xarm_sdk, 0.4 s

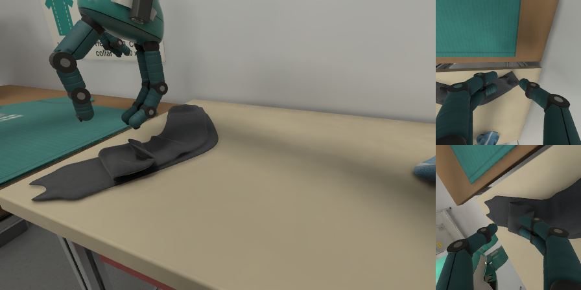R 369 249 877, -31 14 -94, 85 -39 -34, 37, tips 0 -27 146, 12 27 147, -12 27 147. L 571 389 949, 19 -15 -97, 98 -1 19, 36, tips 0 27 146, 12 -26 146, -12 -26 146. Base. Head 22 26. Camera 183 34 953, 84 33 -43, 37 -93 0
right.set_servo_cartesian([368.6, 249.2, 877.4, -160.0, 0.1, 65.2])
right.set_gripper_position(248)
right.move_thumb(0.0, -27.1, 145.7)
right.move_index(11.5, 26.6, 147.1)
right.move_middle(-11.5, 27.0, 147.1)
left.set_servo_cartesian([571.2, 389.0, 948.8, 168.7, 8.4, 87.9])
left.set_gripper_position(243)
left.move_thumb(0.0, 26.9, 145.6)
left.move_index(11.5, -26.2, 146.4)
left.move_middle(-11.5, -26.2, 146.2)
base.move(0.0, 0.0, 0.0)
head.move(21.8, 25.7)

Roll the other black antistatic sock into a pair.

right.set_servo_cartesian([338.1, 270.9, 884.4, -177.3, 0.0, 63.0])
right.set_gripper_position(245)
right.move_thumb(0.0, -27.2, 145.5)
right.move_index(11.5, 26.9, 147.1)
right.move_middle(-11.5, 26.9, 147.1)
left.set_servo_cartesian([571.1, 389.1, 948.8, 168.7, 8.4, 87.8])
left.set_gripper_position(247)
left.move_thumb(0.0, 28.0, 145.3)
left.move_index(11.5, -26.6, 146.7)
left.move_middle(-11.5, -26.3, 146.1)
